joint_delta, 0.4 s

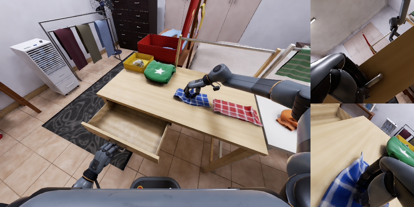R joints 70 65 -94 65 -34 51 100, 623 -236 796, -5 2 -100, 37 93 1, 13, tips 17 35 123, 25 63 124, 6 65 124, -14 60 121. L joints -52 18 -11 108 -25 44 29, 315 217 702, 74 -36 -57, -52 23 -82, 3, tips 17 -34 122, 24 -54 123, 6 -54 123, -13 -54 121. Torso joints 560. Base. Head 0 50. Camera 127 0 1311, 64 0 -77, 0 -100 0

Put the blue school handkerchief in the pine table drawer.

R507507498507495503508520t500488501i501508501m500506501r499510500 L496499501502501500501497t505471487i499514493m500507496r500506497 B500500500
